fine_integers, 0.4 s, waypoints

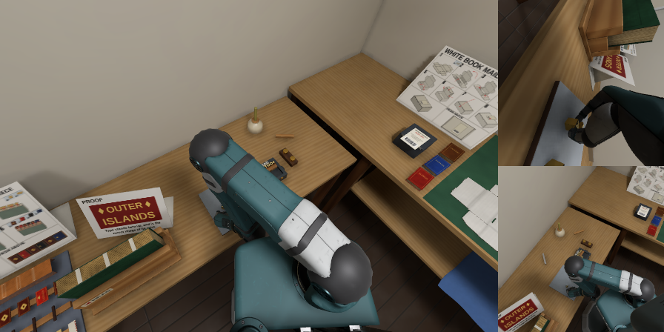R 332 254 36, 66 -4 -75, 5 100 0, 6, tips 15 30 124, 16 59 125, 7 43 72. Base. Head -2 58. Camera 9 171 923, 53 -2 -85, -3 -100 0
33172,25402,3610,569,24245,-273,628,1531,3007,12415,1564,5930,12537,655,4340,7208,0,0,0,-338,10109

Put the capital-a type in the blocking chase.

33199,25334,5061,1679,24822,55,1210,1531,2607,12415,1472,6521,12525,649,4327,7243,2,2,0,-329,10110
